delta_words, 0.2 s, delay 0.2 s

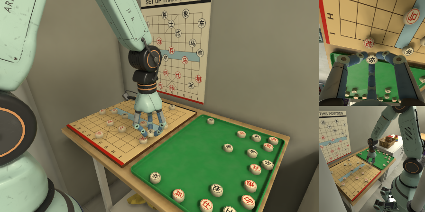R -45 348 533, 0 100 0, 85 0 53, 26, tips 0 -20 147, 17 10 147, -19 11 146. Base. Camera 413, -2 43 90, 100 4 0

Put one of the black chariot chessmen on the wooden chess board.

R left 62 down 8 away 2 cw 27 close 15t500503498i495497498m505497498 B500500500
